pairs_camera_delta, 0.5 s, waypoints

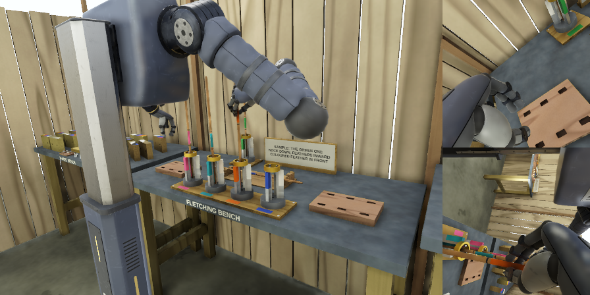R 58 -129 1001, -26 47 84, -94 10 -34, 3, tips 15 35 124, 24 54 126, 6 52 125, -11 42 58, -22 41 52. L -269 -67 1403, 7 97 25, -63 23 -74, 28, tips 15 -25 125, 24 -68 126, 6 -69 126, -10 -40 66, -22 -39 60. Base. Camera 1221, -6 -97 -24

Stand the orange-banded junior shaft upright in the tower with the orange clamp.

R: position x=+4 y=+39 z=+11 rotation rx=-0.1 ry=+0.0 rz=+0.0 grip=-3 thumb thumb_x=+1 thumb_y=+6 thumb_z=-2 index index_x=-1 index_y=-4 index_z=-1 middle middle_x=+0 middle_y=-2 middle_z=-1 ring ring_x=+1 ring_y=+0 ring_z=-1 little little_x=+0 little_y=+0 little_z=+0 | L: grip=-1 thumb thumb_x=+0 thumb_y=+0 thumb_z=+0 index index_x=+0 index_y=+0 index_z=-1 middle middle_x=+0 middle_y=+0 middle_z=+0 ring ring_x=+0 ring_y=+0 ring_z=+0 little little_x=+0 little_y=+0 little_z=+0 | base forward=+0 left=+0 turn_left=+0.0
